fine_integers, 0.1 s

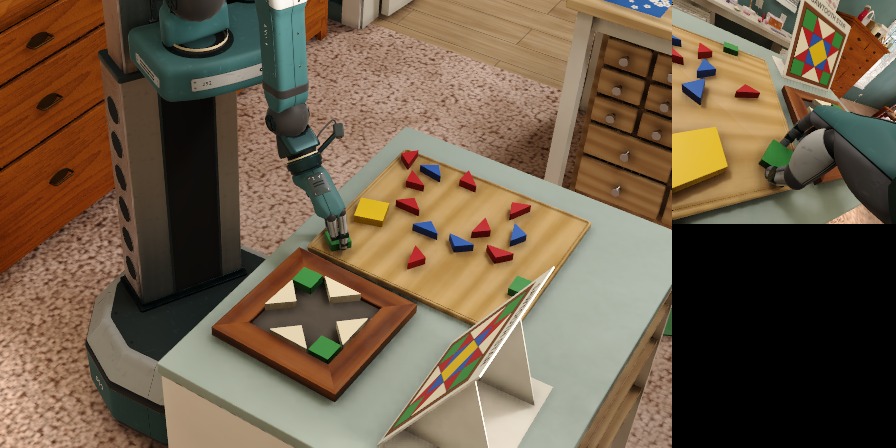R 501 64 27, 6 21 -98, 98 -18 3, 21, tips 15 22 124, 15 73 125, 7 44 69. Base. Camera 1789 -756 1352, -64 41 -65, 51 86 4
50058,6436,2663,-23106,-19287,-2768,2092,1496,2244,12413,1483,7285,12535,658,4386,6943,0,0,0

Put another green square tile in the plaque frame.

50118,6529,2644,-22169,-21383,-1490,608,1508,2738,12343,1532,6776,12462,658,4384,6699,2,0,5
